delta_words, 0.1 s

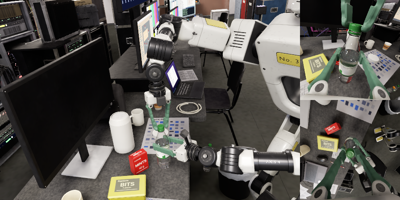R -6 536 815, 0 100 0, 94 0 35, 30. L -8 634 816, -73 18 66, 67 1 74, 58. Camera 833, -4 45 89, 100 9 0

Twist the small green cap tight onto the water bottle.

R right 1 down 1 cw 23 close 30 L up 1 near 1 tipright 1 close 10
